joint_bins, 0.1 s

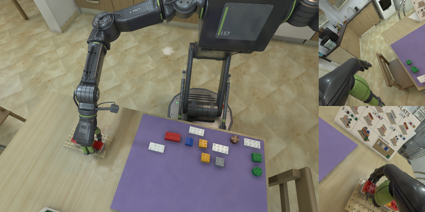R joints 47 73 -57 79 71 -41 18, 526 -512 52, 3 4 -100, 99 -16 2, 25, tips 15 26 124, 23 67 125, 6 66 125, -10 43 56, -22 42 51. L joints 84 67 -55 120 74 -93 48, 444 286 305, 0 -1 -100, -100 0 0, 96, tips 15 12 123, 21 -106 124, 4 -106 125, -13 -107 122, -28 -104 102. Torso joints 361. Base. Camera 746 -232 738, -53 -7 -85, -11 99 -1

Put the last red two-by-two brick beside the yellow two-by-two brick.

129 129 129 129 128 126 128 30 127 115 133 129 135 130 128 134 130 128 128 128 128 128 128 128 128 128 128 128 128 128 255 128 128 128 128 128 128 128 128 128 128 128 128 128 128 128 128 128 128 128
